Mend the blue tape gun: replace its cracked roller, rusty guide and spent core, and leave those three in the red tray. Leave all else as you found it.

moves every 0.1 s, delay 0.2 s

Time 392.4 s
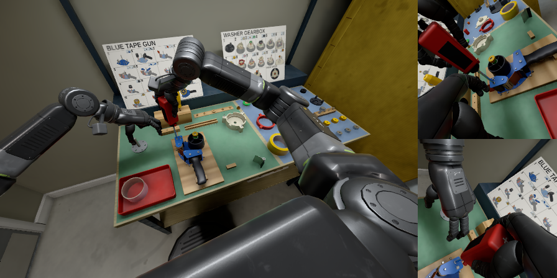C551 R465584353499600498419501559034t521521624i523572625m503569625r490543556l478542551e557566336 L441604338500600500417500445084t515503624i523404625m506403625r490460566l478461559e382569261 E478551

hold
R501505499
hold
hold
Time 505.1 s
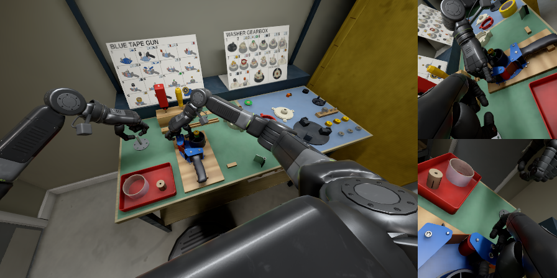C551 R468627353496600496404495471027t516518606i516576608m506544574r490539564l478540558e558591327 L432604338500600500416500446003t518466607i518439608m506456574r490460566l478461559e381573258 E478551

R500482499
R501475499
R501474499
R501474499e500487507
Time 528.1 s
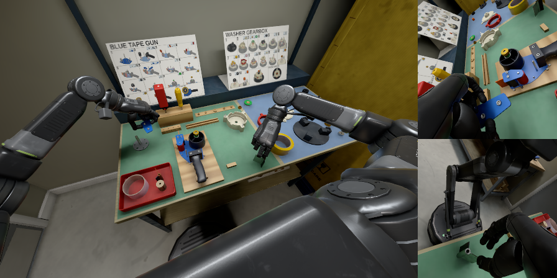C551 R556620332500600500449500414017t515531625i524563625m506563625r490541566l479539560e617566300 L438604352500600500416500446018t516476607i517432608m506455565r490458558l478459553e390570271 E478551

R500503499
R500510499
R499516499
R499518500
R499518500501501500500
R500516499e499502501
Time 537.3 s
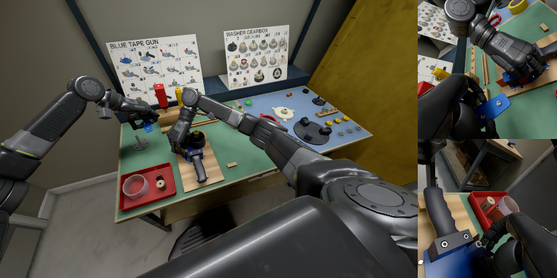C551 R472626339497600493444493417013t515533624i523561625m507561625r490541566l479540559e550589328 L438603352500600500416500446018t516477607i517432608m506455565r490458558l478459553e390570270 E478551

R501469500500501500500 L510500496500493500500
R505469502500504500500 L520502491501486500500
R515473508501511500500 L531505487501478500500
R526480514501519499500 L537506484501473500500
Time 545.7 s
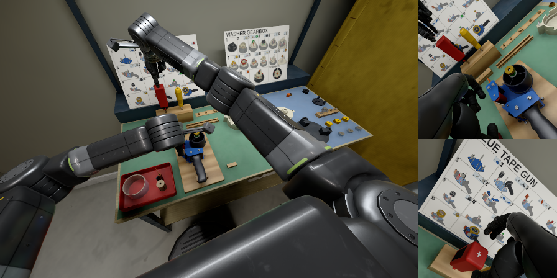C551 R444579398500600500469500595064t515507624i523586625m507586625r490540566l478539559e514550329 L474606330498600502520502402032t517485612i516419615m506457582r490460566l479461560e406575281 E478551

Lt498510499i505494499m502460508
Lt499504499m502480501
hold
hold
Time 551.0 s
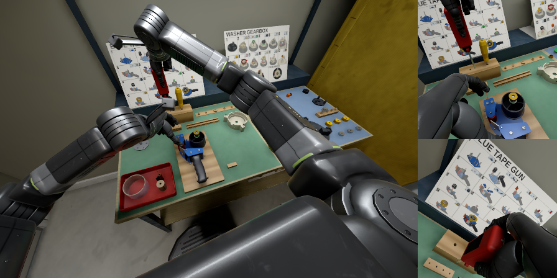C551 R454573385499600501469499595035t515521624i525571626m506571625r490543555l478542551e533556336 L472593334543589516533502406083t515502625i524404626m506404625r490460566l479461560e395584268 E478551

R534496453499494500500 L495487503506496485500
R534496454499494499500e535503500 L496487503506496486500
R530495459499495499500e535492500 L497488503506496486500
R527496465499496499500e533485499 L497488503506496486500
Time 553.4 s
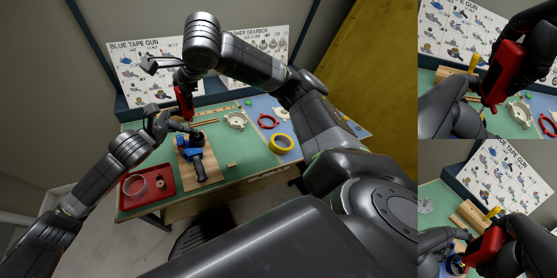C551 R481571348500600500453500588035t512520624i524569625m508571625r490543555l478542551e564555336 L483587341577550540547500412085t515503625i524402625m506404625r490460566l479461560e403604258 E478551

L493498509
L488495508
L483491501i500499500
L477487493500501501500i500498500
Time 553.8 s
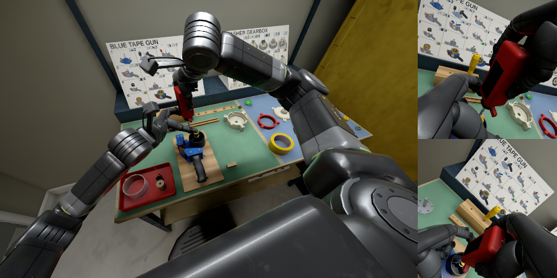C551 R481571348500600500453500589035t514520624i524570625m508570625r490543555l478542551e564555337 L482587343577550540546500411083t515503625i523406625m506404625r490460566l479461560e403603259 E478551

L472485488499504503500i500498500e471480489
L472490489497510506500
L475497493496515510500i500499500
L478503498495520514500
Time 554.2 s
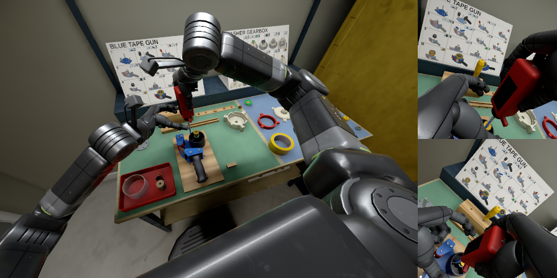C551 R481571348500600500454500589035t515520624i524570625m508570625r490543555l478542551e564555336 L473583342577552538544500410083t515503625i524404626m506404625r490460566l479461560e395598256 E478551

R499498500 L482507501496523516500
R492501504500493500500 L484509502497525517500
R483505508500485500500 L485510502498525517500
R476510512500480500500 L486511501500525517500
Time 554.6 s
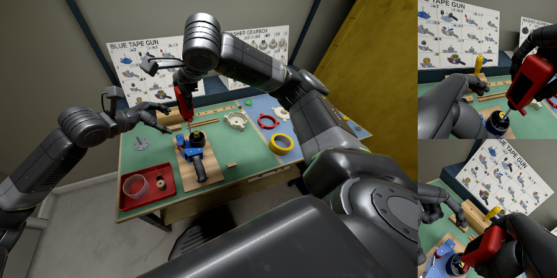C551 R481571348500600500454500589035t515520624i524570625m508570625r490543555l478542551e564555337 L464585340573567515520500402084t515503625i524403626m506403625r490460566l479461560e385585255 E478551

R474513513500479500500 L487512501502525518500
R480516509500483500500 L487512501503525518500
R488517505500489501500 L487511500505525518500
R495511501 L488511499506525517500
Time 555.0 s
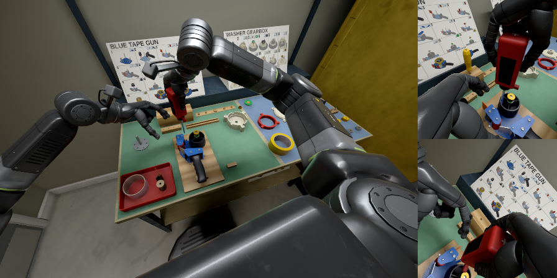C551 R473576353501600500433500575035t515520624i524570625m508570625r490543555l478542551e561558337 L457590340556583492485500401084t515503625i524403626m506403625r490460566l479461560e384577259 E478551

R499503499 L488511499508525516500
L487512499509525515500
Rt509551475m497476489 L486513498511525515500
L487512498512524513500
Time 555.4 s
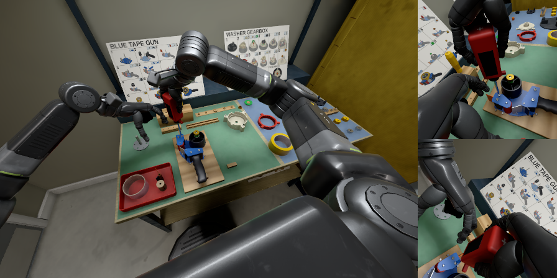C551 R469581354500600500426500568035t515520624i524570625m508570625r490543555l478542551e561562336 L451596340530594484451500413084t515503625i524403626m506403625r490460566l479461560e385574263 E478551

L487511498512523512500
L489510498510519509500
L492507498508515507500
L496504498
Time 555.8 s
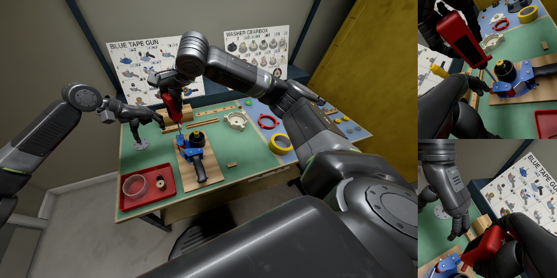C551 R469581354500600500426500568035t518520624i523570625m507569625r490543555l478542551e561562336 L444601340507600493424501435084t515503625i524403626m506403625r490460566l479461560e386574264 E478551

L499501499502503501500
Rt504552475m499478490 L500499499
L500498499500500500500
R501498499500499500500
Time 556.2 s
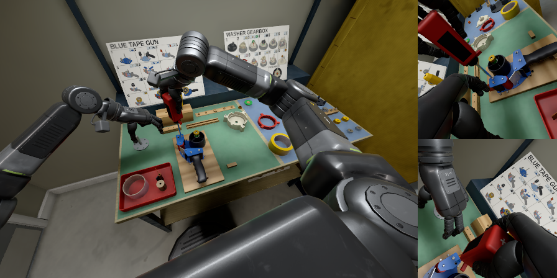C551 R469581354500600500426500568035t519520624i523570625m507569625r490543555l478542551e561562336 L442604340500600500416500446084t515503625i524403626m506403625r490460566l479461560e385574263 E478551

R502499503498495500500
R503499507496492501500
R503499507497493501500
R502498502499497501500
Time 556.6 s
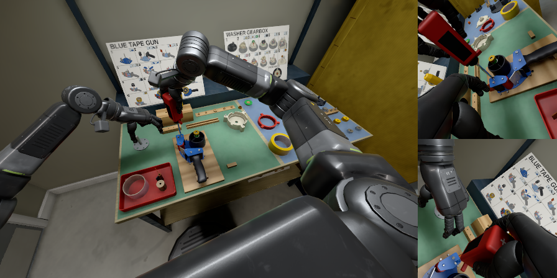C551 R470581355500600499425501566035t518520624i523570625m507569625r490543555l478542551e561562336 L442604340500600500416500446084t515503625i524403626m506403625r490460566l479461560e385574263 E478551

R501498499
Rt504552475i497472489
hold
R500498499499499500500
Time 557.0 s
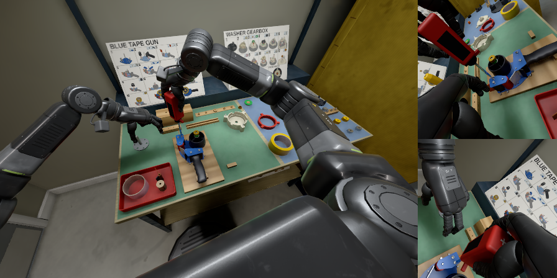C551 R470581356499600496421502561035t518520624i523570625m507569625r490543555l478542551e562563336 L442604340500600500416500446084t515503625i524403626m506403625r490460566l479461560e385574263 E478551

R500499499
R500499499499499500500
hold
hold
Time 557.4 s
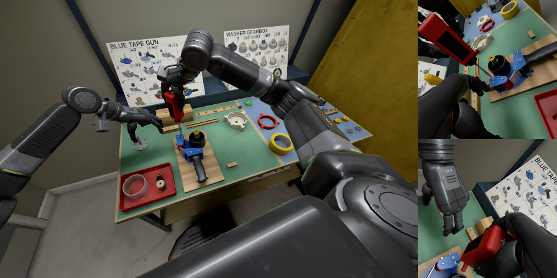C551 R470581357499600495420502560035t516520624i523570625m507570625r490543555l478542551e562563336 L442603340500600500416500446084t515503625i524403626m506403625r490460566l479461560e385574263 E478551

hold
R500500497500503500500
R501502497500505500500t504551475
R501506497500504500500
R501508499
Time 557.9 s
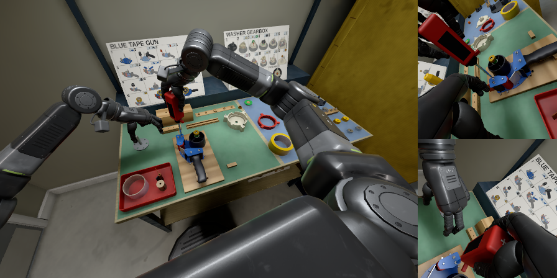C551 R470582356499600495421502561035t516520624i523570625m507570625r490543555l478542551e562563336 L442603340500600500416500446084t515503625i524403626m506403625r490460566l479461560e385574263 E478551

R500511498500501500500
hold
R501509499
R501507500i497474490m497476489
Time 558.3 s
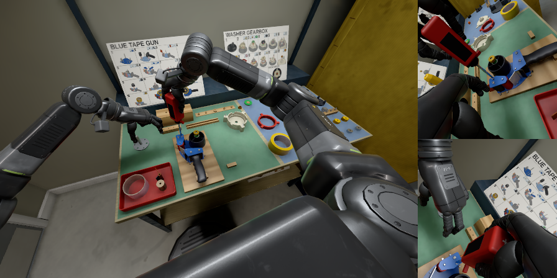C551 R470583356498600495423501564035t513520624i524569625m508570625r490543555l478542551e562564336 L441603341500600500416500446084t515503625i524403626m506403625r490460566l479461560e385574264 E478551

hold
R501506499
hold
R501505499
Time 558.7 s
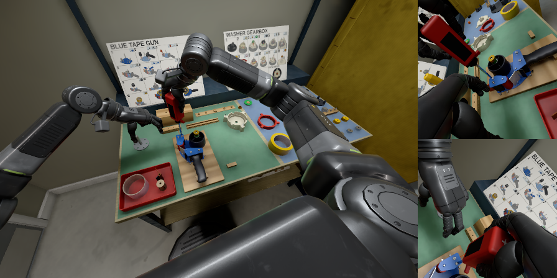C551 R470583356497600496423501564035t511520624i524569625m505570625r490543555l478542551e562564336 L441604341500600500416500446084t515503625i524403626m506403625r490460566l479461560e385574264 E478551

hold
hold
hold
hold
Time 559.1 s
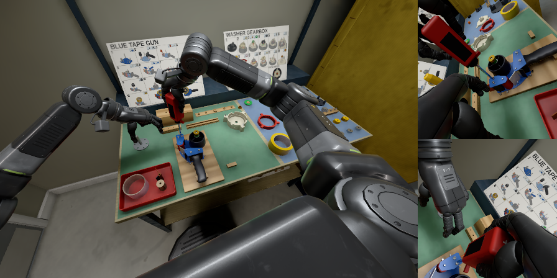C551 R470583357498600495423501564035t511520624i524569625m505570625r490543555l478542551e562564336 L441604341500600500416500446084t515503625i524403626m506403625r490460566l479461560e386574264 E478551

hold
hold
hold
R501504499
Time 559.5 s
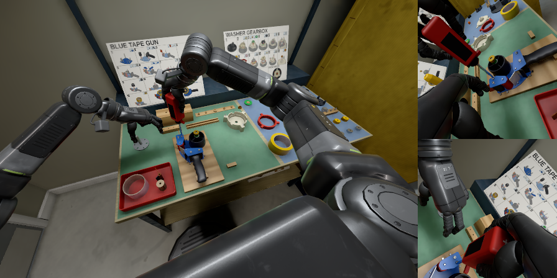C551 R470583356498600495423502564035t511520624i524569625m505570625r490543555l478542551e562564336 L441603341500600500416500446084t515503625i524403626m506403625r490460566l479461560e385574264 E478551

hold
R502505498 L501499499
hold
hold
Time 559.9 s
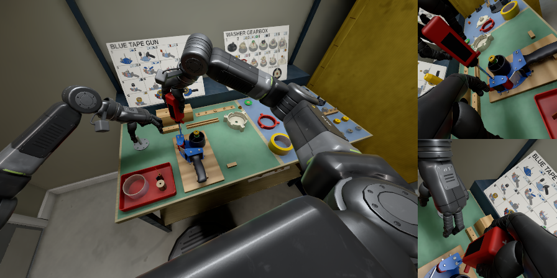C551 R470583356498600495423501564035t511520624i524569625m505570625r490543555l478542551e563564336 L442604341500600500416500446084t515503625i524403626m506403625r490460566l479461560e385574263 E478551

hold
hold
hold
R501505499
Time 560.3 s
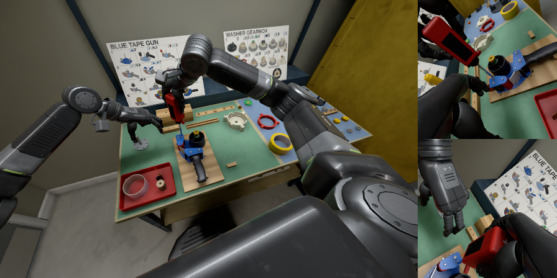C551 R470583356498600495423502564035t512520624i524569625m505570625r490543555l478542551e562564336 L442603341500600500416500446084t515503625i524403626m506403625r490460566l479461560e385574264 E478551

hold
hold
hold
hold
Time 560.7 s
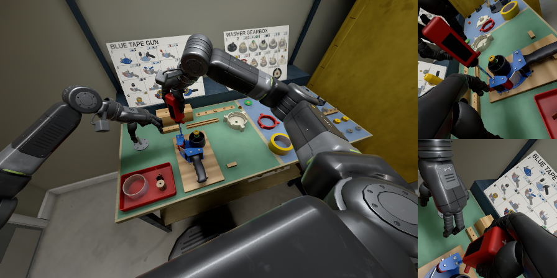C551 R470583356498600495423501564035t511520624i524569625m505570625r490543555l478542551e563564336 L442604341500600500416500446084t515503625i524403626m506403625r490460566l479461560e385574264 E478551

R500505500
hold
R501505499
hold
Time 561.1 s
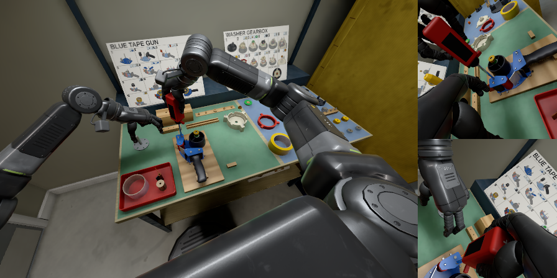C551 R470583356498600495423502564035t512520624i524569625m505570625r490543555l478542551e562564336 L442604341500600500416500446084t515503625i524403626m506403625r490460566l479461560e385574264 E478551

hold
Ri496473490m501477490
R501505499
hold
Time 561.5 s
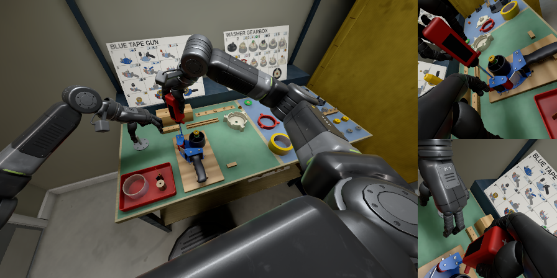C551 R470584356498600495423501564035t511520624i524569625m505570625r490543555l478542551e562564336 L442603341500600500416500446084t515503625i524403626m506403625r490460566l479461560e385574264 E478551

hold
hold
R501504499
R501505499
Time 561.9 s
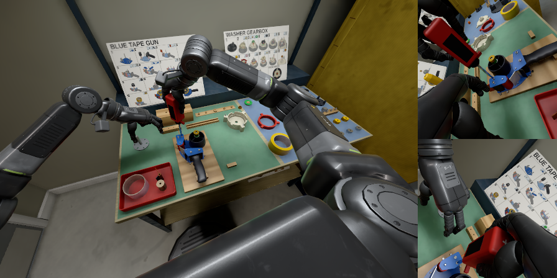C551 R470584356498600495423502564035t511520624i522569625m507570625r490543555l478542551e563564336 L442604341500600500416500446084t515503625i524403626m506403625r490460566l479461560e386574264 E478551

R501504499
hold
hold
hold
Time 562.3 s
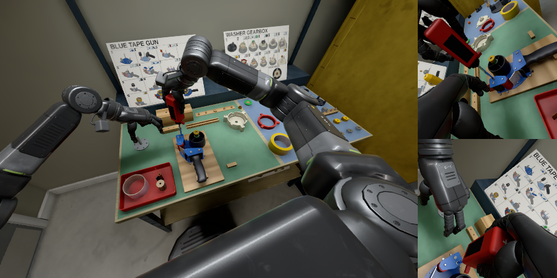C551 R470584356498600495423501564035t510520624i522569625m508571625r490543555l478542551e563565336 L442603341500600500416500446084t515503625i524403626m506403625r490460566l479461560e385574264 E478551

hold
R502505500
R502505500
hold
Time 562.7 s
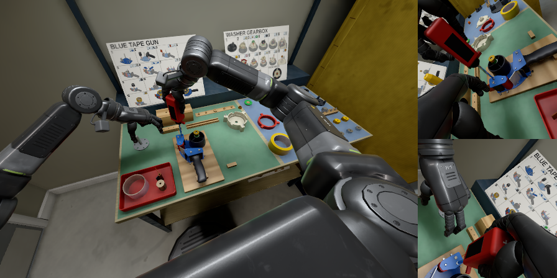C551 R470584356498600495423501564035t508520624i522568625m508571625r489544555l478542551e563565336 L442604341500600500416500446084t515503625i524403626m506403625r490460566l479461560e385574264 E478551

Rt516551476i497476490
hold
Rt519552476i497477491
hold
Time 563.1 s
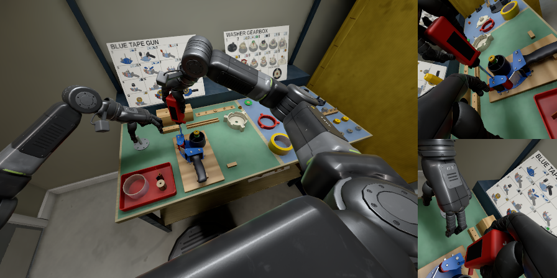C551 R469584356497600494422502563034t504520623i523566625m509571625r489544556l478542551e563565336 L442604341500600500416500446084t515503625i524403626m506403625r490460566l479461560e386574264 E478551

Rt520552475i498477491
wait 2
Rt521553475
R502505501501501499500
R502502501501495499500
R501498501501489499500t522553474i496476490
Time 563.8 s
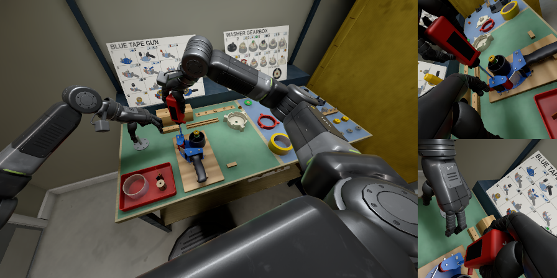C551 R470584356498600494422502563034t505520623i524566625m510571625r489544556l478542551e563565336 L442604341500600500416500446084t515503625i524403626m506403625r490460566l479461560e386574264 E478551

R501497501501485499500
R500497500501484500500
R500497499500484500500
R499496498500485500500
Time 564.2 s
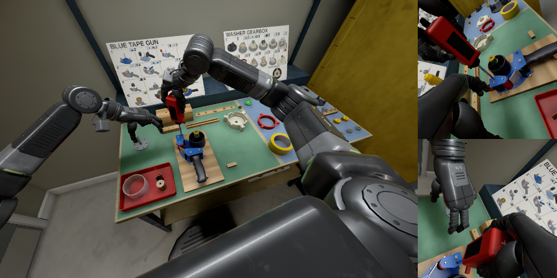C551 R470584356499600495414502550035t511519624i525568625m509570625r489544556l478542551e563565335 L442604341500600500416500446084t515503625i524403626m506403625r490460566l479461560e386574263 E478551

R499496498500486500500
R499496498500487500500t508553474i496472489
R499496498500489500500
R499496498500490500500t503552475m497480491
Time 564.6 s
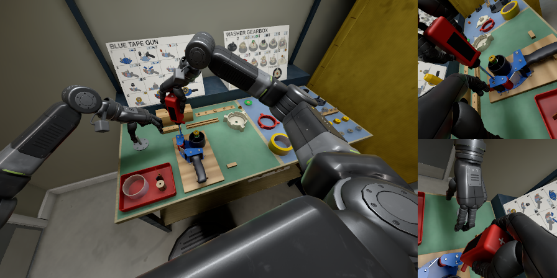C551 R470584356501600495404502529035t520519624i524570625m508569625r489544556l478542551e562565335 L442603340500600500416500446084t515503625i524403626m506403625r490460566l479461560e385574263 E478551

R500497498500490500500
R500498499500491501500
R500499499500494501500t502552475
R500499499500498500500
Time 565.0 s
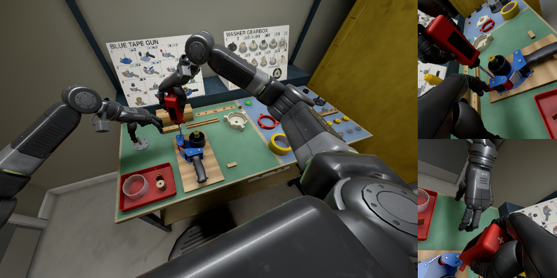C551 R469583356501600495401502514035t521519624i525570625m507568625r489544556l478542551e561565336 L442603340500600500416500446084t515503625i524403626m506403625r490460566l479461560e385574263 E478551

hold
Rt502552475
hold
hold
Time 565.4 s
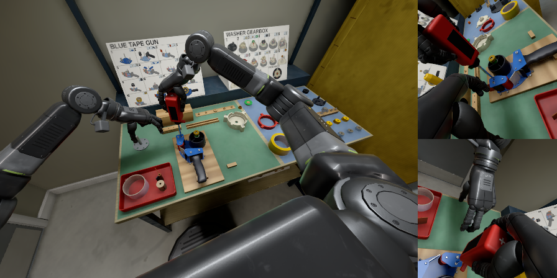C551 R469583356501600495400502509035t520519624i525570625m507569625r489544556l478542551e560565336 L442604340500600500416500446084t515503625i524403626m506403625r490460566l479461560e385574263 E478551

R501494499
R501489499
R500485499t504552475
R500486499500501500500
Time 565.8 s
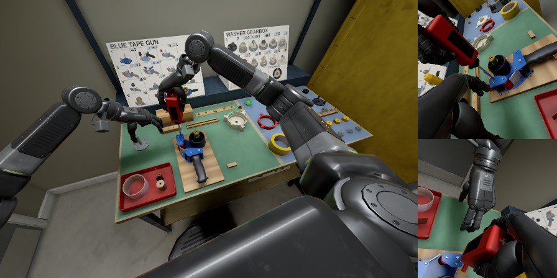C551 R469583356501600495400502509035t516520624i525569625m507570625r489544556l478542551e560565336 L442604340500600500416500446084t515503625i524403626m506403625r490460566l479461560e385574263 E478551

R499490498500507500500
R498495498500514500500
R497499498500521500500m499476490
R497499498500525500500
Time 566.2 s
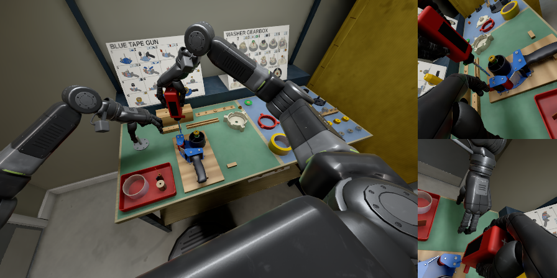C551 R469579356501600495401502513035t512520624i526569625m507571625r489544556l478542551e559563336 L442604340500600500416500446084t515503625i524403626m506403625r490460566l479461560e386574263 E478551

R497499497500526500500
R497499497501524500500e498494501
R497499497501521500500t512550476
R497498498500516500500
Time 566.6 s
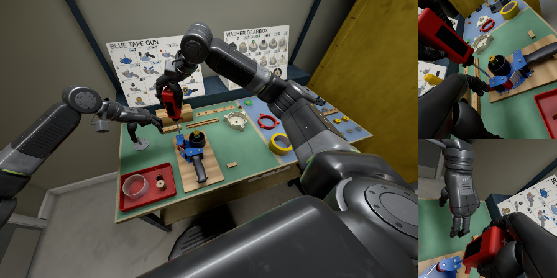C551 R468579355500600495410502544034t509521624i527568625m510572625r489544556l478542551e560562336 L442604340500600500416500446084t515503625i524403626m506403625r490460566l479461560e385574263 E478551

R499501499500509499500t514550476
R500503499
R501502498500501500500
hold
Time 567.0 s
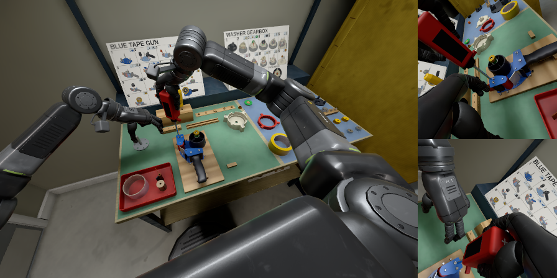C551 R466580355499600496423502564034t510521624i527568625m510572625r489544556l478542551e559561337 L442604340500600500416500446084t515503625i524403626m506403625r490460566l479461560e386574263 E478551

Rt512551475i493472488
hold
hold
R500499500t507552475i501473490m498478491
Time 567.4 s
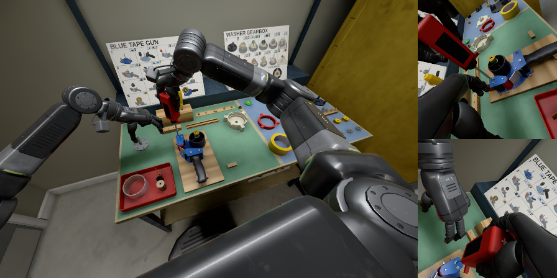C551 R466581355499600495424502564035t512520624i526569625m510571625r489544556l478542551e559562336 L442604340500600500416500446084t515503625i524403626m506403625r490460566l479461560e385574263 E478551

R500499500501500501500
R500499499t502552475m499480491
hold
Rt501552475i498472489
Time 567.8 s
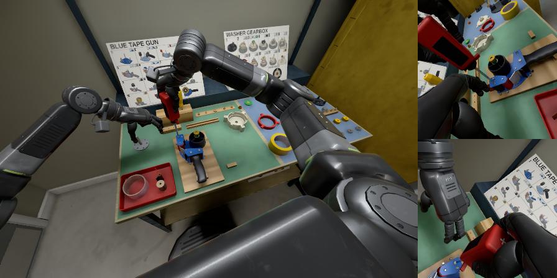C551 R466581355498600496423501564035t520519624i521570625m508569625r489544556l478542551e559562336 L442604340500600500416500446084t515503625i524403626m506403625r490460566l479461560e386574263 E478551

hold
R501499499
R501501499501499500500
R501504499501497499500
